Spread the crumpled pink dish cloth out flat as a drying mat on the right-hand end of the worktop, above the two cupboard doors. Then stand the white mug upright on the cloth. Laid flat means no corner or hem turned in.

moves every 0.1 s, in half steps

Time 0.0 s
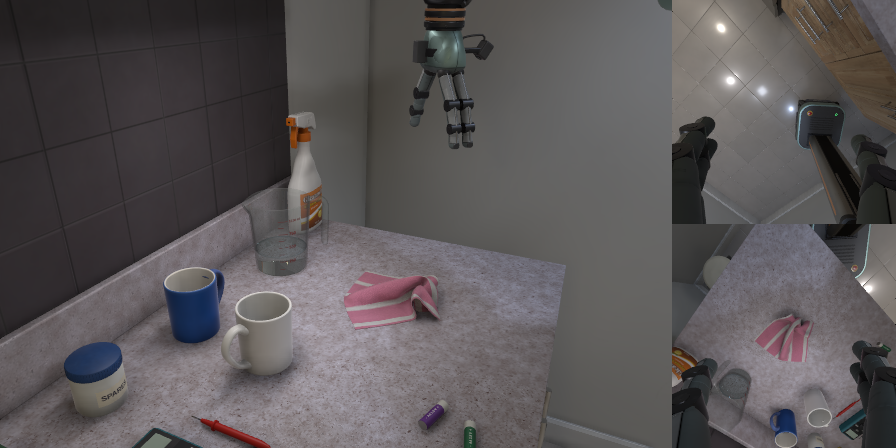C524 R540551455500600500533500406126t500425646i512574647m488574647e599488509 L601551267500600500467500594126t500575645i512426647m488426647e665445263

R504498502t500501500i500499500m500499500 L503498501
R501510502498504501500t500509500i500491500m500491500
R498528501497508502500t500512500i500488500m500488500e499556503 Le498498501
R492548503498512504500t500511499i500489499m500489499e499586503 Le498498501
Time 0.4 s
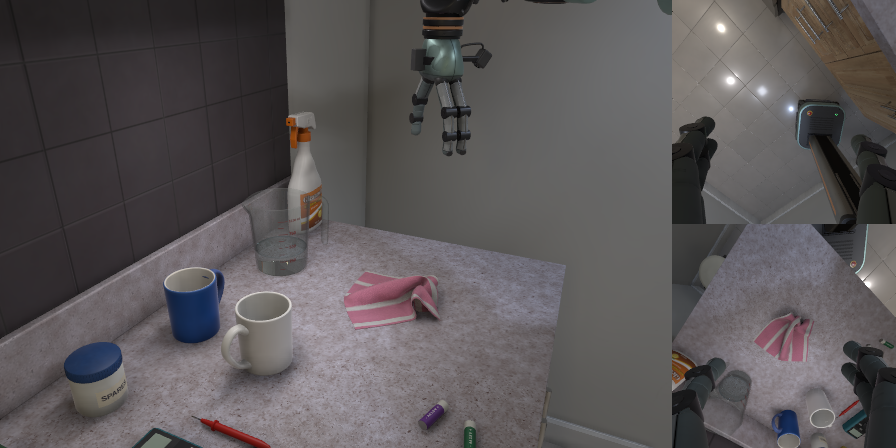C524 R539555455499600499529499404111t500435646i512563647m488563647e599494509 L601551267500600500467500594126t500575645i512426647m488426647e664444263

R488562503498518504500t500508499i500490499m500490499e501610494
R486572500496520505500t500506500i500489500m500489500
R481576496499522506500t500506500i500488500m500488500
R479582494501524504500t500506500i500488500m500488500
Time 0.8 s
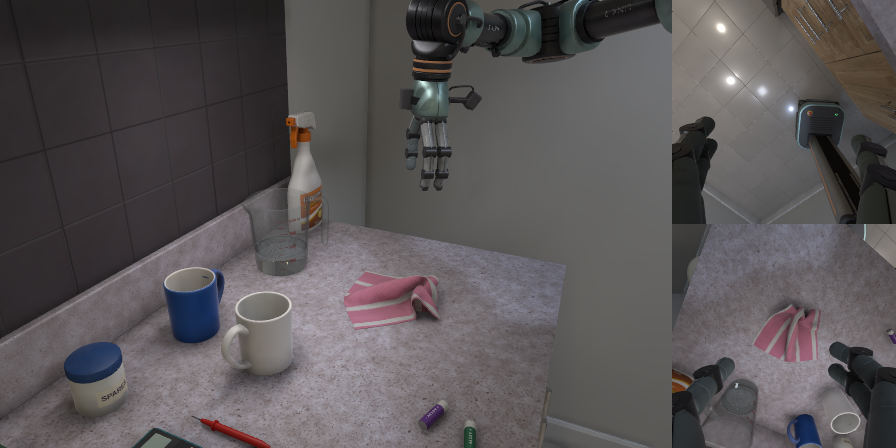C524 R534571455496600497514498401089t500444646i512550647m488550647e599519506 L601551267500600500467500594126t500575645i512426647m488426647e665445263

R477586487499526503500t500507500i500488500m500488500
R473586484501526502500t500508500i500495500m500495500
R471584478503526498500t500509500i500495500m500495500
R472584473503526493500t500509500
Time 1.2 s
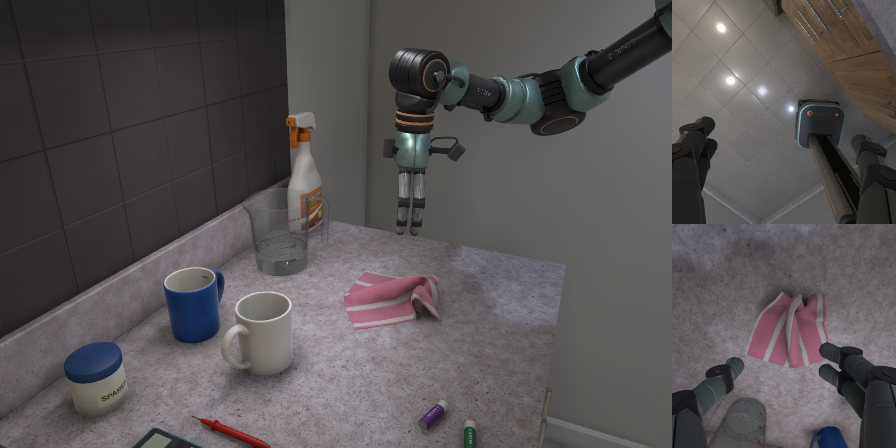C524 R528590451497600498494498400071t500453646i512541647m488541647e599548490 L601551267500600500467500594126t500575645i512426647m488426647e665445263

R476568475503520493500t500498500i500499500m500499500
R483548482504514495500t500505500i500493500m500493500
R493522490t500503500i500499500m500499500
R501504497500502500500
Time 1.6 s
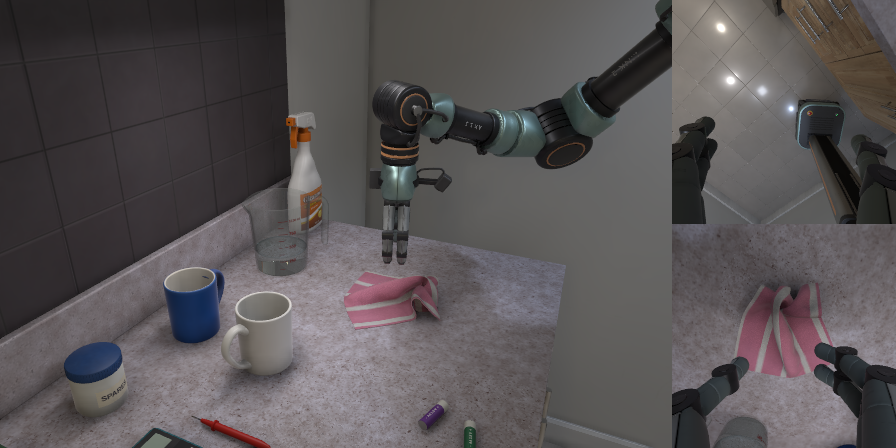C524 R524599448500600500486500401063t500457646i512538647m488538647e597558475 L600551267500600500467500594126t500575645i512426647m488426647e665445263

Rt500504500i500498500m500498500
Rt500502500i500501500m500501500
R501498502
L502500499
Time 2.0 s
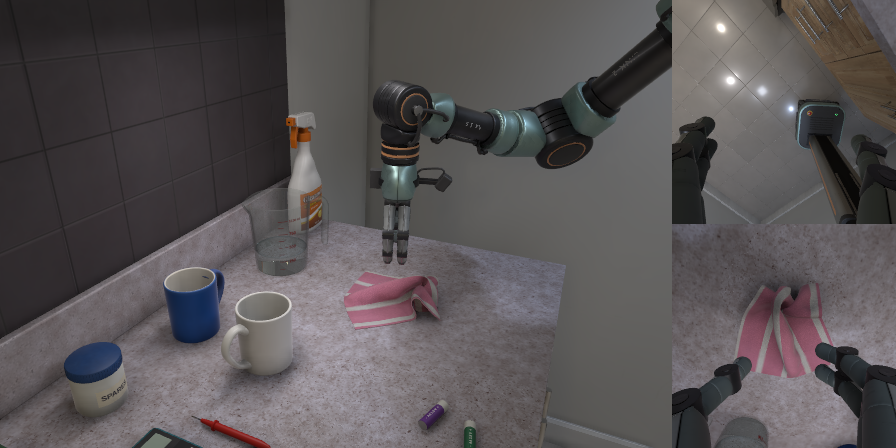C524 R525599448500600500485500401062t500460646i512538647m488538647e597558475 L601551267500600500467500594126t500575645i512426647m488426647e665445263

hold
R503496501
hold
hold
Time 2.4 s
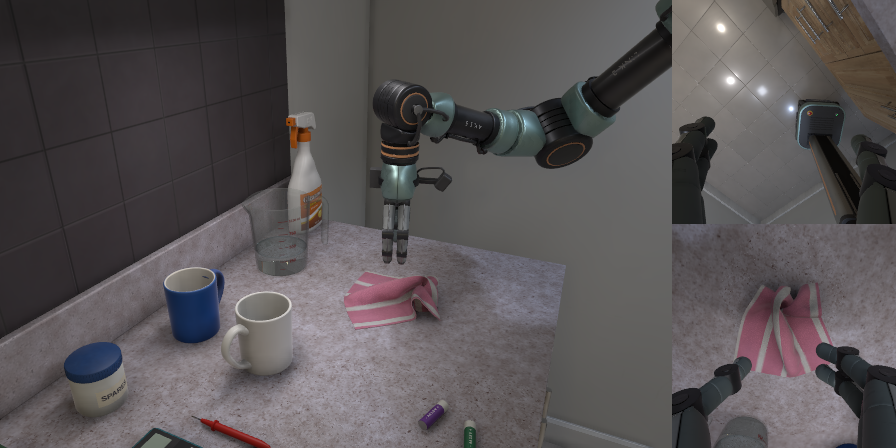C524 R525599448500600500485500401062t500460646i512539647m488539647e597558476 L601551267500600500467500594126t500575645i512426647m488426647e665445263

hold
hold
R501508502
R503520501
R503536501
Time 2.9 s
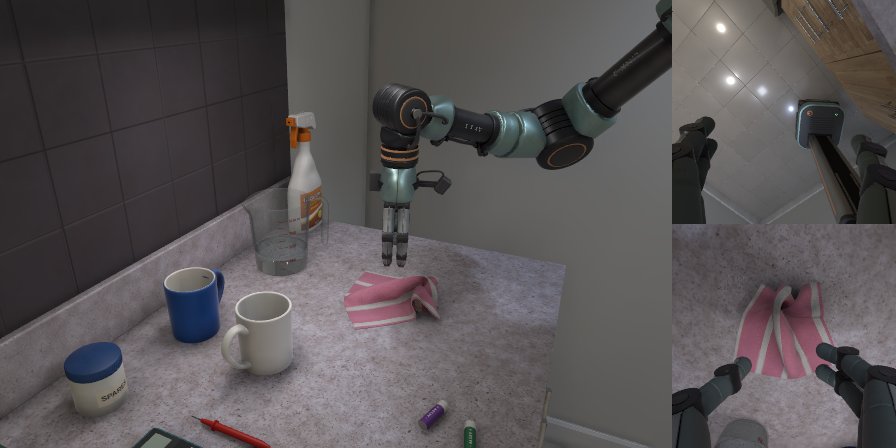C524 R525601448500600500485500401062t500460646i512539647m488539647e598559475 L601551267500600500467500594126t500575645i512426647m488426647e665445263

R503548501498500501500
R503558501
R503560501
R503558501
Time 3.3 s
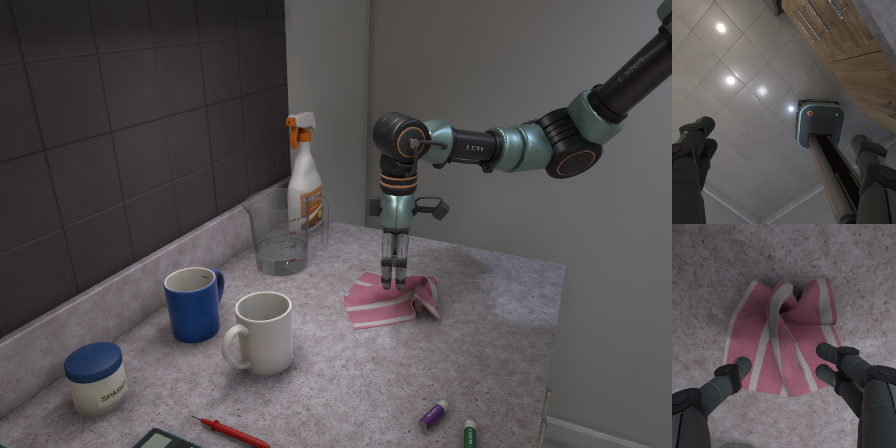C524 R525613448500600499485499401062t500460646i512539647m488539647e601562472 L601551267500600500467500594126t500575645i512426647m488426647e665445263

R503550501
R503536501
R501524502
R501514502
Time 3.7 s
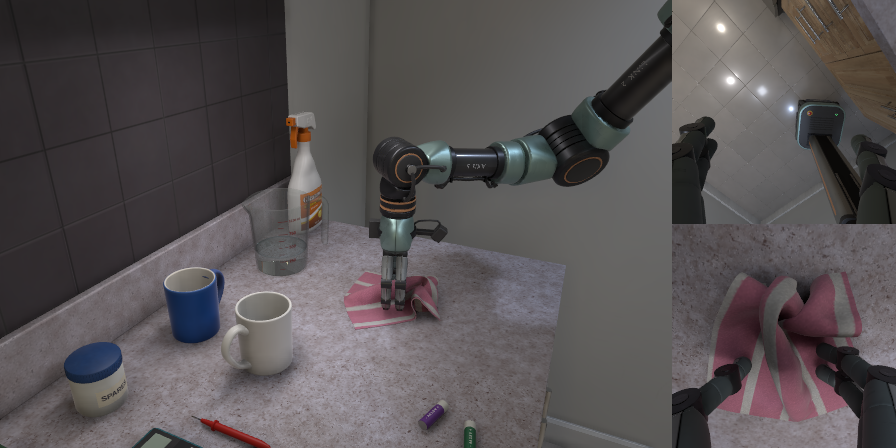C524 R525622448500600499485499401062t500460646i512539647m488539647e602564469 L601551267500600500467500594126t500575645i512426647m488426647e665445263

R502506499
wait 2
Rt500501500
hold
Rt500497500i500506500m500505500
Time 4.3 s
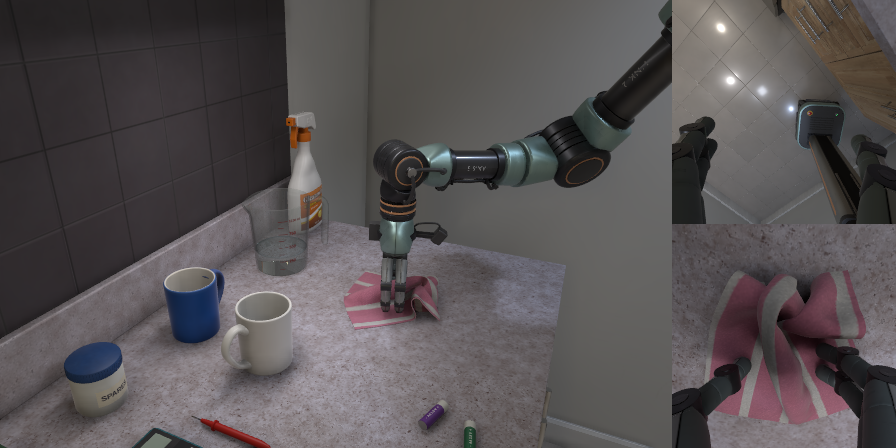C524 R525622448500600499486499401062t500459646i512538646m488539646e602564468 L601551267500600500467500594126t500575645i512426647m488426647e664445263

R501504502t500487500i500516500m500516500
R498504501t500476499i500527499m500527499
R498504501t500465496i500534497m500534497
R498504501t500469495i500535494m500535494
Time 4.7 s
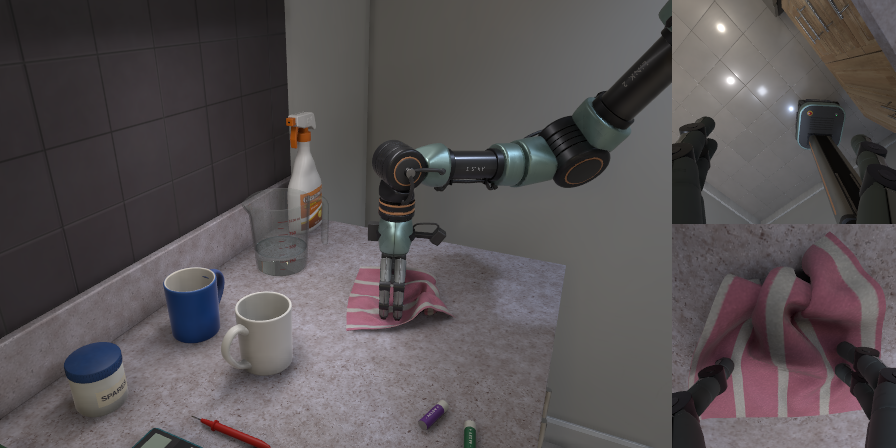C524 R524623448500600499486499401111t500436645i512565646m488564646e601564468 L601551267500600500467500594126t500575645i512426647m488426647e665445263

R498504501t500483497i500519497m500521496
R498502501i500500501m500501501
R498498501t500501501i500490504m500490504
R497498499t500505503
